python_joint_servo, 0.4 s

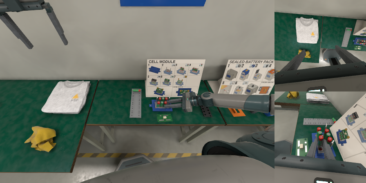R joints 33 76 -78 107 147 -18 80, 473 -314 857, 38 73 -58, 89 -46 0, 25. L joints 120 38 -102 86 112 -98 47, 637 258 1300, 0 0 -100, 0 -100 0, 128. Torso joints 816. Base. Camera 128 -18 1533, 59 -13 -79, -22 -98 0
right.servo_j([0.583, 1.318, -1.365, 1.868, 2.562, -0.320, 1.402])
right.gripper.move(0.025)
left.servo_j([2.087, 0.667, -1.783, 1.499, 1.962, -1.713, 0.818])
left.gripper.move(0.128)
torso.move(0.816)
base.move(0.000, 0.000, 0.000)

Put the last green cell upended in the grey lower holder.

right.servo_j([0.778, 1.467, -1.470, 2.027, 2.259, -0.349, 1.777])
left.servo_j([2.087, 0.668, -1.783, 1.500, 1.962, -1.713, 0.818])
